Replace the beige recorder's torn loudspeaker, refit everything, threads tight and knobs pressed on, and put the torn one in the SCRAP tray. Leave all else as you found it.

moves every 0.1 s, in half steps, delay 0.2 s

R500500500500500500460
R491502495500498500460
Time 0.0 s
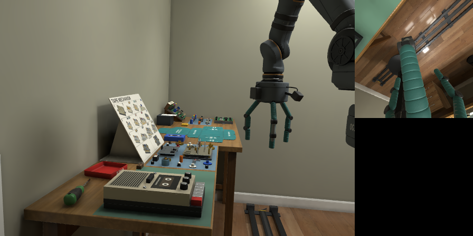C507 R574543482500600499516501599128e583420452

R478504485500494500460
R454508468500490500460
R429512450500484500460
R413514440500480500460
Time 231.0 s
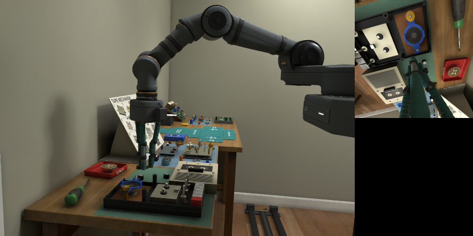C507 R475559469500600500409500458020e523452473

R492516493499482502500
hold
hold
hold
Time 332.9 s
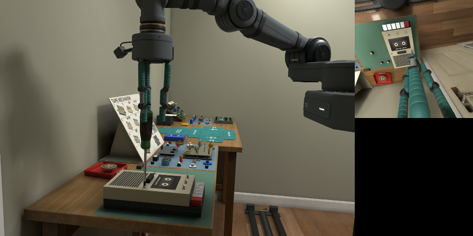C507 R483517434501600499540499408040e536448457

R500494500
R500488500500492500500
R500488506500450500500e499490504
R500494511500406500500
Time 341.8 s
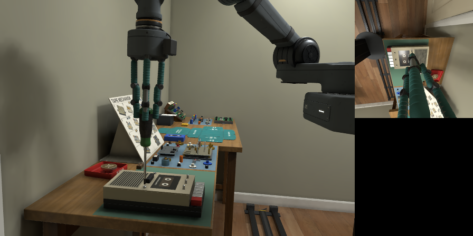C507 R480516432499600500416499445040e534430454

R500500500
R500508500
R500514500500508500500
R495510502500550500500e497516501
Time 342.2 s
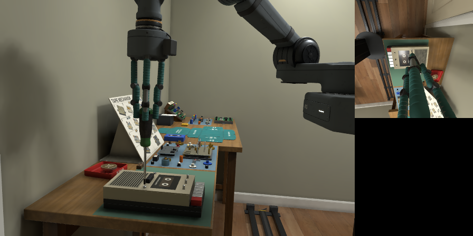C507 R480516432499600499416499445040e534430454

R490504503500594500500e494520500
R490504505498612499500
R491504507498616499500
R492504510498618499500
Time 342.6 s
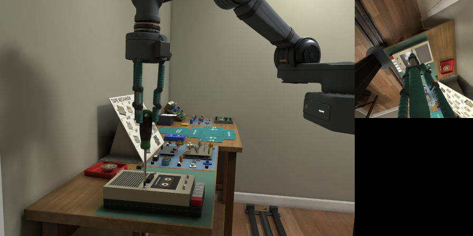C507 R478518432499600500400499500040e533434454

R494504511498618499500
R497504514498618499500e497518509
R500504513498616499500
R504504512498616499500
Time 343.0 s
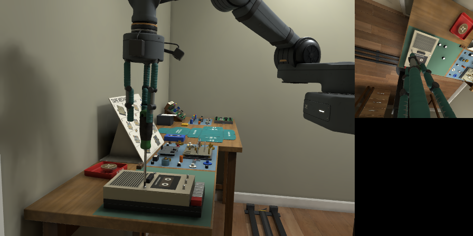C507 R477518434499600501429499571040e532435454

R507504511500618500500
R507504509500618500500
R510504508498616499500e507516509
R511504506498616499500
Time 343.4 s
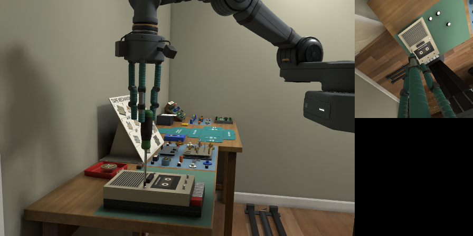C507 R477518437500600501511499599040e532437456

R511504504498618499500
R513504500498618499500
R512504496498616499500
R511504493498616499500e508516501
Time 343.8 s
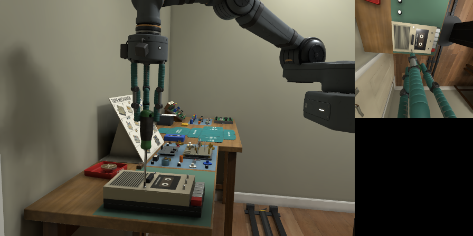C507 R480518438501600500584499554040e534439458

R509504493498616499500e506520500
R508504490498616499500e504520500
R506504489498618499500
R504504489498618499500
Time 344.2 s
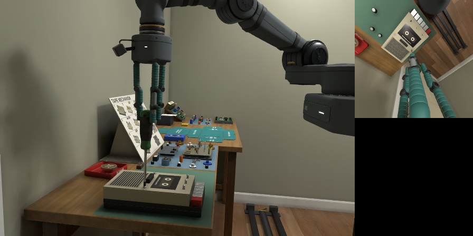C507 R482518437501600500591499459040e537443458

R502504488498608499500
R501504492498568499500
hold
hold
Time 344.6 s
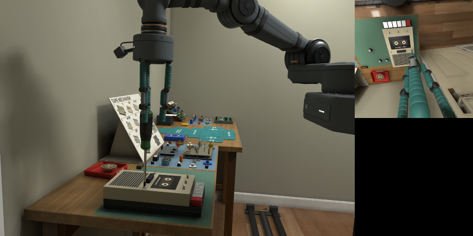C507 R483518435500600499542500409040e537445457

hold
R501494498
R500488500500492500500
R500488506500450500500
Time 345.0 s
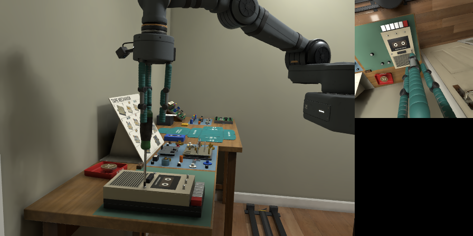C507 R483518435500600499538499408040e538446457

R498494512500406500500e498486506
R496498511500388500500e498488506
R494500511502384501500e497488503
R492500510502384501500
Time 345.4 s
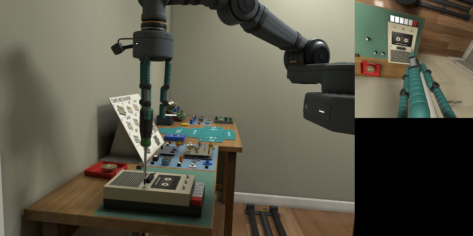C507 R483516436501600498577499436040e537443458

R491500507502384501500
R490500505502384501500
R488500504500384500500
R487498501500382500500e490496498
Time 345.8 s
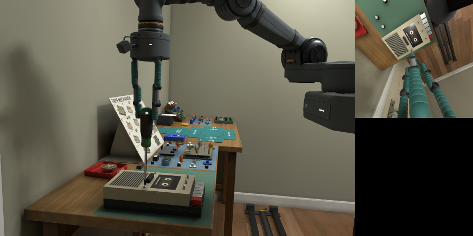C507 R481516438501600500598499519040e536440458

R486500497500382500500
R489500494502384501500
R490500492502384501500
R491498490500384500500
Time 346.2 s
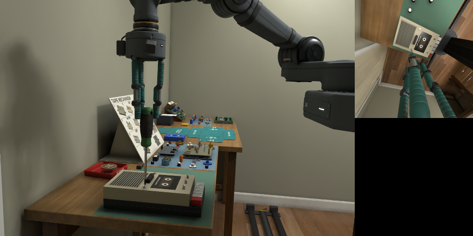C507 R478516438501600500547499588040e533438458

R493498489500384500500e498498493
R498500489502382501500
R500500487502382501500
R503498486500384500500
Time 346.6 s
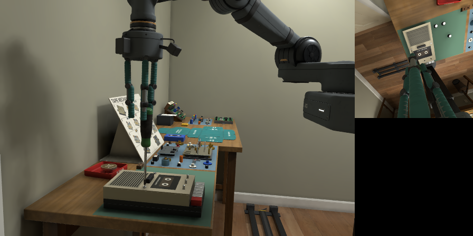C507 R477516436500600501461499592040e531436455

R507500488501384498500
R508498490502384501500e507490494
R509500493502384501500e510492497
R510498495500384500500e508494503
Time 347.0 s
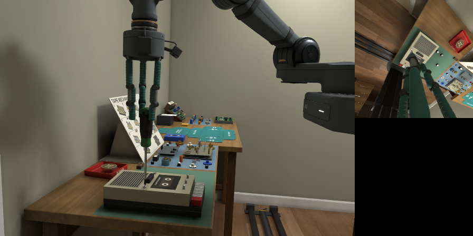C507 R478516433499600501401499517040e532433453

R512498496501392498500
R509500499501432498500
hold
hold
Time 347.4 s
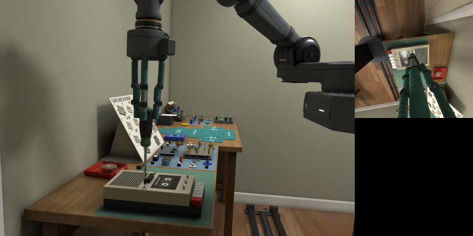C507 R480516432499600500414499449040e534431454

R500500500499500502500
R500500500
hold
hold
